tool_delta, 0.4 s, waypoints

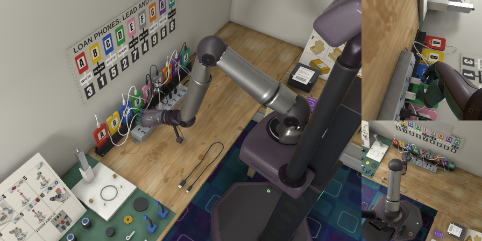R -165 1097 955, -44 49 75, -89 -10 -45, 1, tips 18 35 106, 18 57 108, 6 44 74, -10 40 66, -21 39 60. Base. Camera 1168, 0 76 65, 100 0 0

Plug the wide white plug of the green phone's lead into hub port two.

R510499506500500500499t502512493i503487492m500500497r500500497l500500498
